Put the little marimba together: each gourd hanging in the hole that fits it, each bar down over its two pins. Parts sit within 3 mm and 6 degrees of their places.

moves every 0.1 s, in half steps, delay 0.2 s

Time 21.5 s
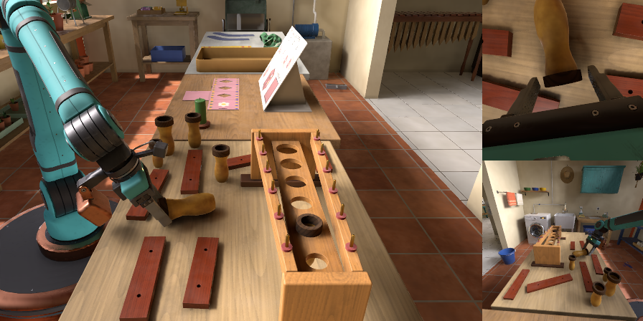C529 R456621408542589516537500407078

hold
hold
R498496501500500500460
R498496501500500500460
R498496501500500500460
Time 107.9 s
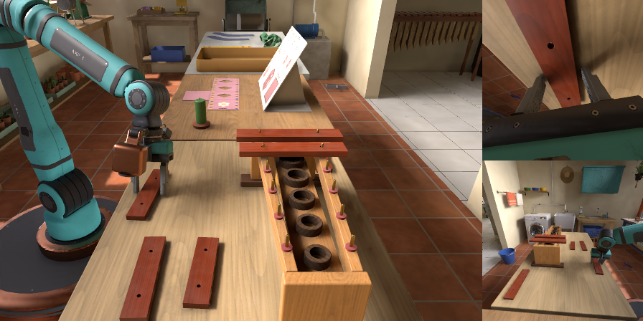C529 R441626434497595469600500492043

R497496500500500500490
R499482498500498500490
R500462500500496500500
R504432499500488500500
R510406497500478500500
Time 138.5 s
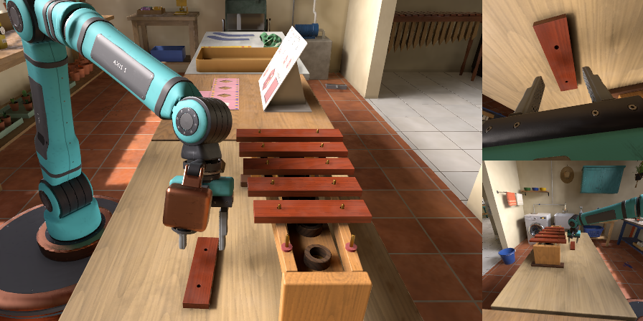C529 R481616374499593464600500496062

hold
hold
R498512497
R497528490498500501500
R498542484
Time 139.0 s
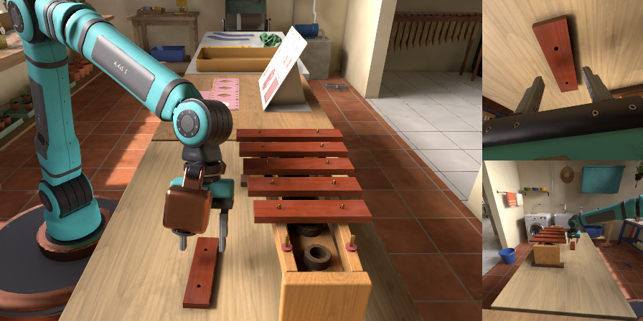C529 R481617374498593464600500496062

R499544481
R497536485
R497526490
R498516494
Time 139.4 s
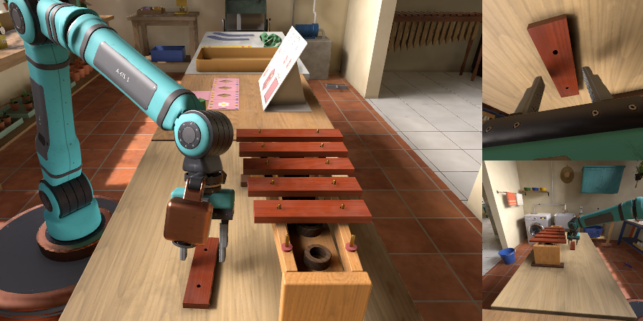C529 R481623371498593464600501496062

hold
hold
hold
hold
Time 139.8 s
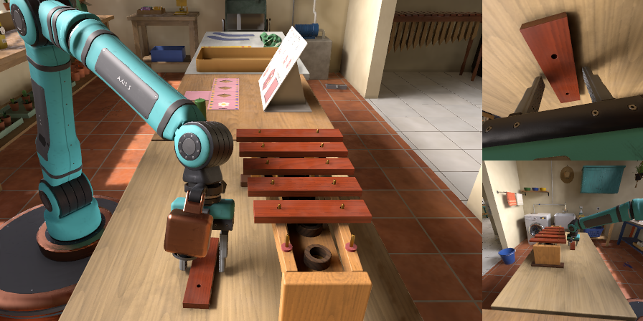C529 R481626370498593463600501496062

R497496502499500498460
R497496502499500498460
R497496502499500498460
R498496501500500500490
R498488501500498500490
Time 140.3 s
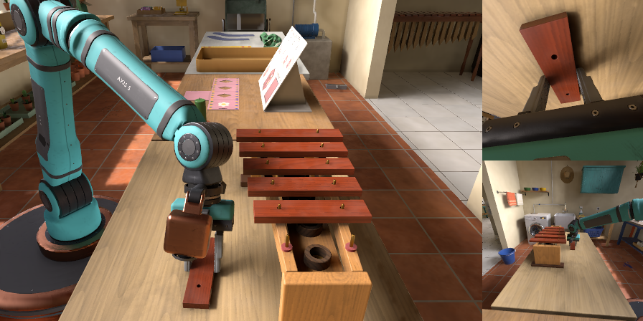C529 R481626370498593463600500496043

R496474501500498500490
R490450500500490500500
R479426498500480500500
R474406494500470500500
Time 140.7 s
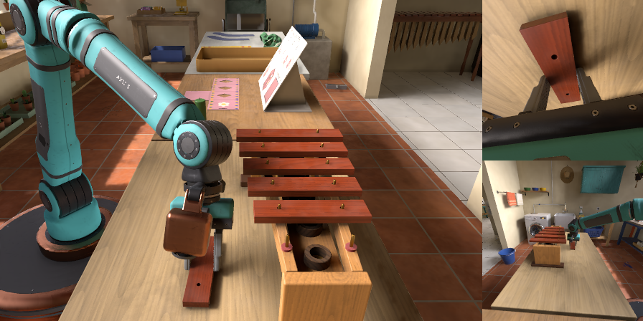C529 R480623370499593463600500497043

R472392493499460498500
R477388489499454498500
R485388489499450498500
R494392485500448500500
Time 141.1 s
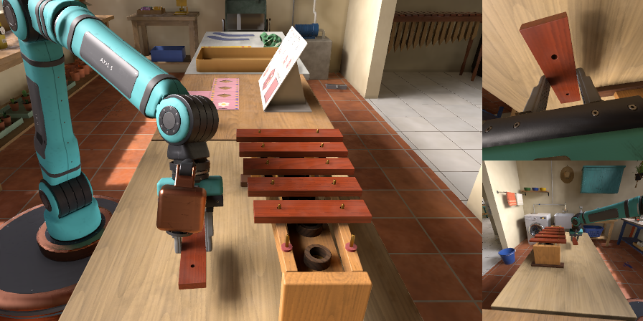C529 R477609369506593464599500516043

R504398482500448500500
R515404479500448500500
R525410477500448500500
R536418474499448498500
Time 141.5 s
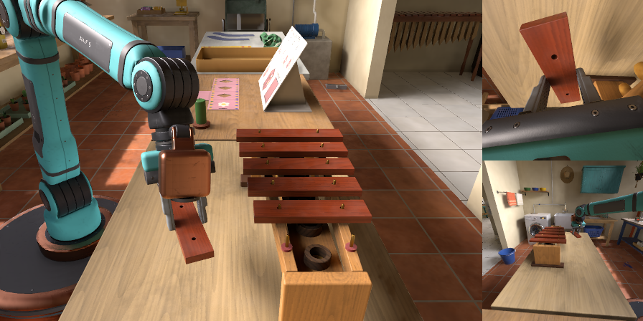C529 R477593366515593467591500542043

R546424471499448498500
R553432471499448498500
R561440468499448498500
R566450469502448499500
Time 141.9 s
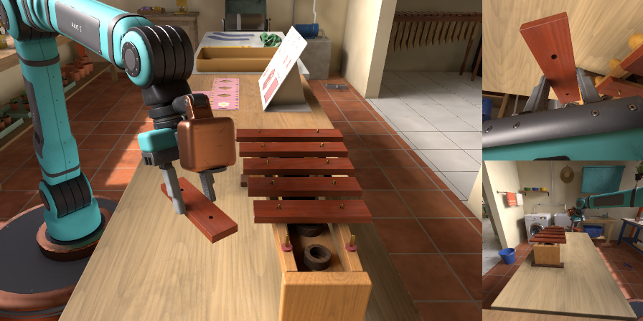C529 R483582362524593472576500565043

R572456470502448499500
R576464469502448499500
R581470468499448498500
R585476468499448498500
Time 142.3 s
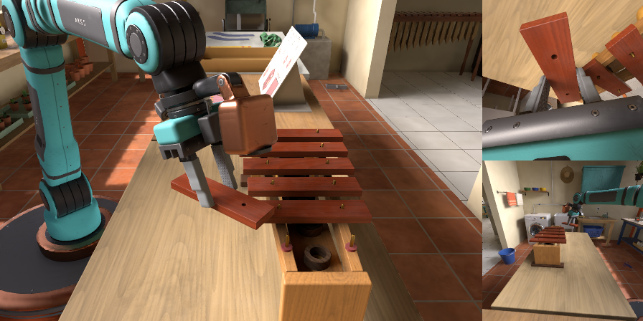C529 R494575357530593480555500584043

R590480467499448498500
R594488466500448500500
R600496464502446499500
R601508466502450499500
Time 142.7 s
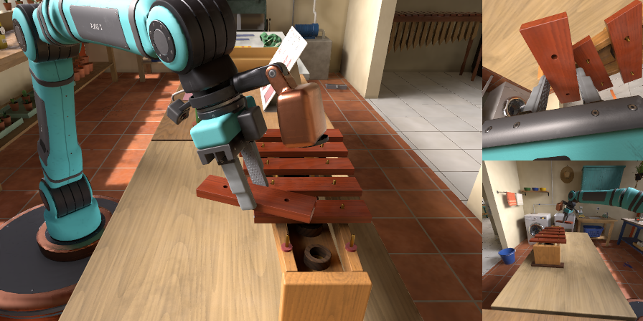C529 R508572351535593489530500596043

R597520467502454499500
R578528475500464497500
R550534483499476498500
R524530492
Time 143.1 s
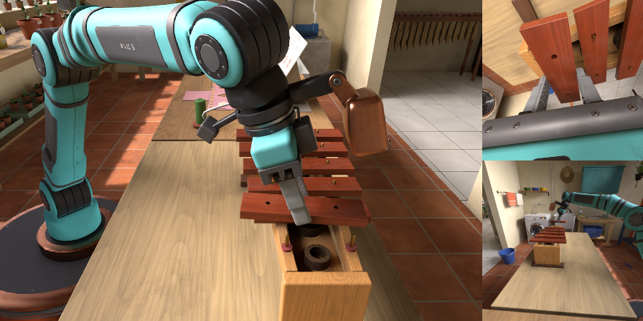C529 R523575346536593499505500600043

hold
R501508502500498500500
hold
R498498501
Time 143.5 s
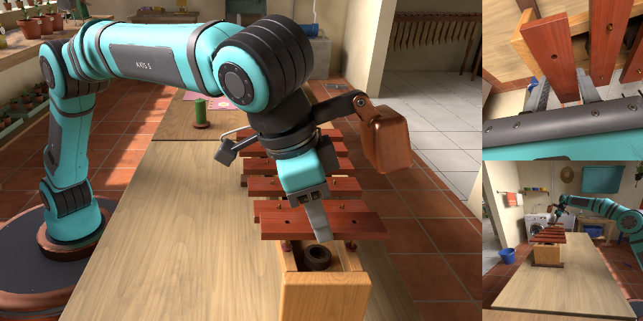C529 R527579345537593500499500600043

hold
hold
R498500501
R498504501
R498510501
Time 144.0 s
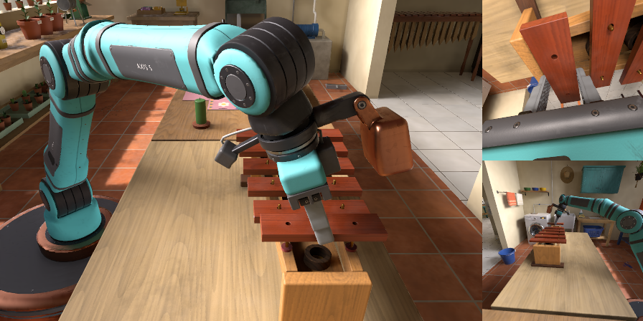C529 R527579345537593501499500600043

R498514501
R498518501
R498522501
R498524501
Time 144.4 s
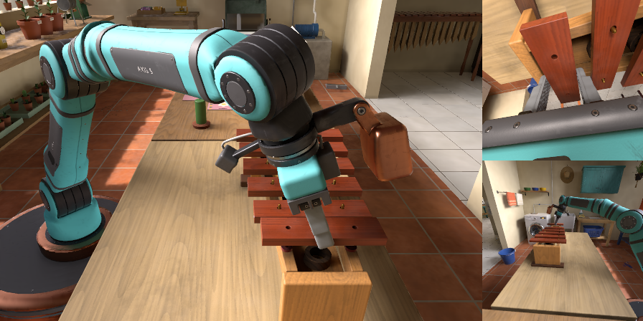C529 R527581344537593501499500600043

R497522502
R497516502
hold
hold
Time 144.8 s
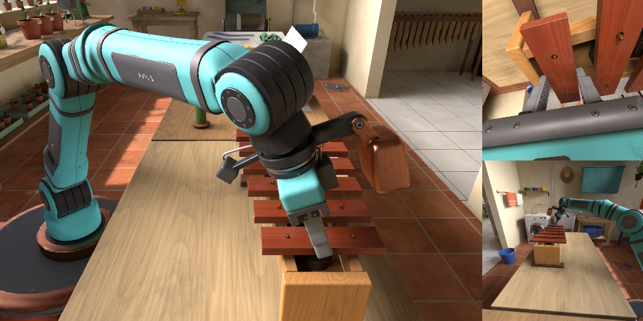C529 R527586344537593501499500600043

hold
hold
hold
R498498501500500500518
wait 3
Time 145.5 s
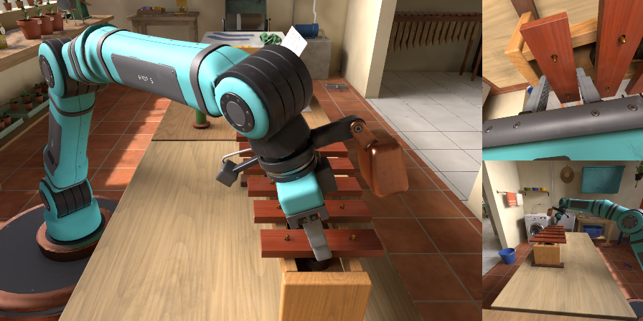C529 R527586344537593501499500600055

R494486502
R487468502
R471446501
R456424500
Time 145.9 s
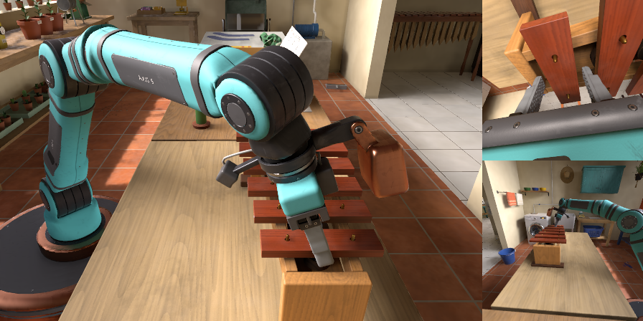C529 R527586344537593501499500600061

R434412501
R417404501
R407406501
R404414501
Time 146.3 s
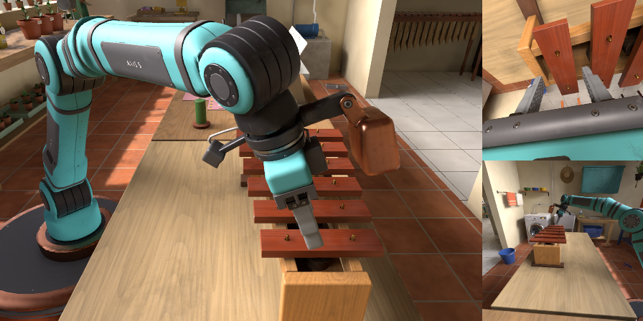C529 R520575344537593501499500600061

R414434501
R432454502
R451474501
hold
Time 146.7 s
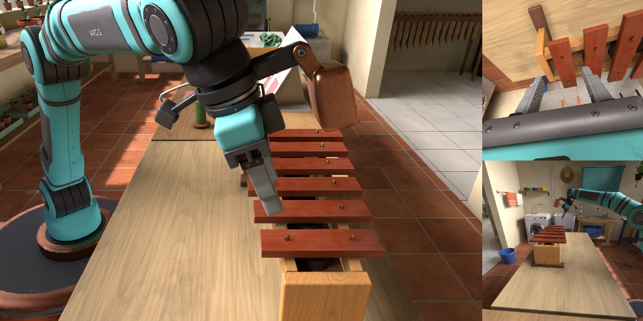C529 R506563344537593501499500600061

hold
R494496502
hold
hold
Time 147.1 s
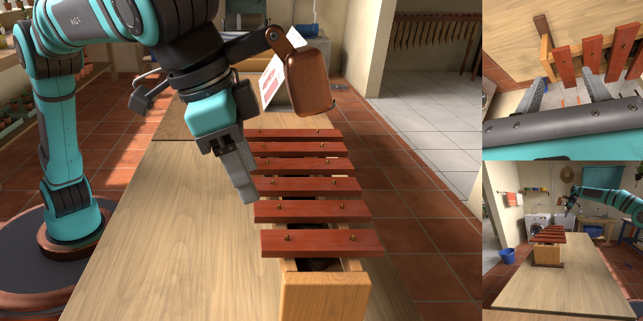C529 R502561344537593501499500600061

hold
hold
hold
hold
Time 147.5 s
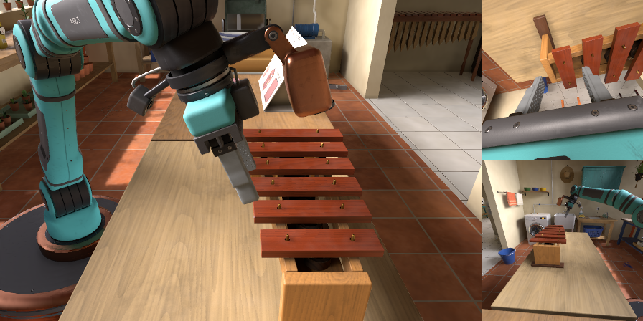C529 R502561344537593501499500600061

hold
hold
hold
hold
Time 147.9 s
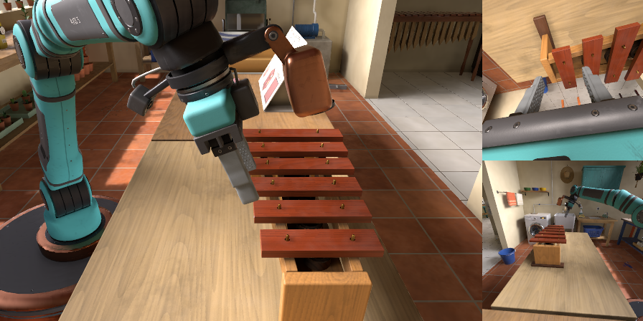C529 R502561344537593501499500600061

done
